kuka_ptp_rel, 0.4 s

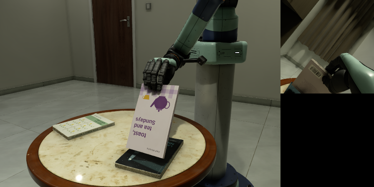R joints 24 81 -32 125 1 -100 33, 319 -361 667, 52 -41 -75, 59 -47 66, 1, tips 17 41 122, 20 58 126, 5 56 124, -12 54 120, -28 55 110. Camera 970 -553 829, -95 19 -25, 21 98 -2

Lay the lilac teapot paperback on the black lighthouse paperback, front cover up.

PTP_REL {A1 0.48, A2 1.45, A3 1.03, A4 -2.45, A5 0.81, A6 0.66, A7 -0.34}
GRIP(0.0)
